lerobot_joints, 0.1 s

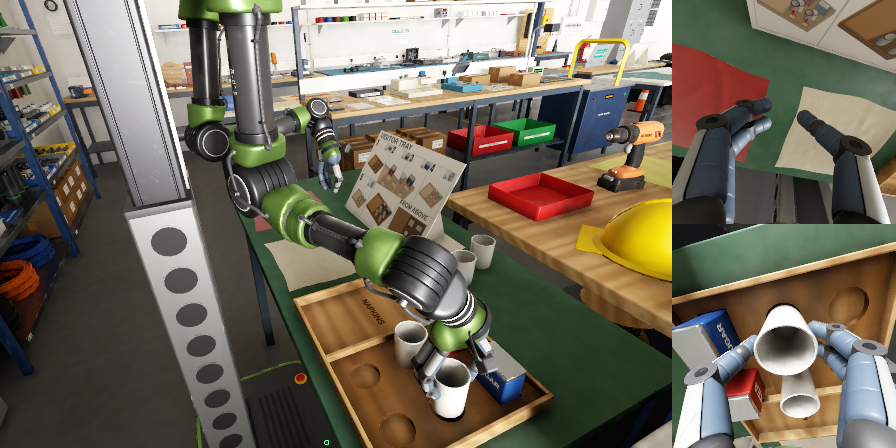R joints 69 -13 105 36 -73 113, 257 -505 80, 0 -1 -100, -99 12 0, 49, tips 0 -32 144, 12 33 146, -12 33 146. L joints 15 -17 116 40 -99 92, 353 222 128, 0 0 -100, 18 -98 0, 27, tips 0 23 146, 12 -21 147, -12 -21 147. Torso joints 816. Base. Camera -44 -798 579, 33 82 -47, 92 -39 -4
{"right_j1.pos": 68.7, "right_j2.pos": -13.4, "right_j3.pos": 104.5, "right_j4.pos": 36.0, "right_j5.pos": -72.8, "right_j6.pos": 112.6, "right_grip.pos": 39, "right_thumb_x.pos": 0.0, "right_thumb_y.pos": -32.5, "right_thumb_z.pos": 144.4, "right_index_x.pos": 11.5, "right_index_y.pos": 33.4, "right_index_z.pos": 146.1, "right_middle_x.pos": -11.5, "right_middle_y.pos": 33.2, "right_middle_z.pos": 146.3, "left_j1.pos": 15.4, "left_j2.pos": -17.3, "left_j3.pos": 115.7, "left_j4.pos": 40.5, "left_j5.pos": -99.4, "left_j6.pos": 91.6, "left_grip.pos": 22, "left_thumb_x.pos": 0.0, "left_thumb_y.pos": 23.1, "left_thumb_z.pos": 145.6, "left_index_x.pos": 11.5, "left_index_y.pos": -21.4, "left_index_z.pos": 146.6, "left_middle_x.pos": -11.5, "left_middle_y.pos": -21.4, "left_middle_z.pos": 146.6, "t1.pos": 815.8, "forward.pos": 0.0, "left.pos": 0.0, "turn_left.pos": 0.0}

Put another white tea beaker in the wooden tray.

{"right_j1.pos": 68.5, "right_j2.pos": -12.8, "right_j3.pos": 103.2, "right_j4.pos": 36.3, "right_j5.pos": -72.2, "right_j6.pos": 112.4, "right_grip.pos": 27, "right_thumb_x.pos": 0.0, "right_thumb_y.pos": -8.4, "right_thumb_z.pos": 137.3, "right_index_x.pos": 11.5, "right_index_y.pos": 11.8, "right_index_z.pos": 141.0, "right_middle_x.pos": -11.5, "right_middle_y.pos": 10.6, "right_middle_z.pos": 141.0, "left_j1.pos": 15.4, "left_j2.pos": -17.3, "left_j3.pos": 115.7, "left_j4.pos": 40.5, "left_j5.pos": -99.4, "left_j6.pos": 91.6, "left_grip.pos": 22, "left_thumb_x.pos": 0.0, "left_thumb_y.pos": 23.5, "left_thumb_z.pos": 146.1, "left_index_x.pos": 11.5, "left_index_y.pos": -21.7, "left_index_z.pos": 146.7, "left_middle_x.pos": -11.5, "left_middle_y.pos": -21.7, "left_middle_z.pos": 146.7, "t1.pos": 815.9, "forward.pos": -0.1, "left.pos": 0.1, "turn_left.pos": 0.0}
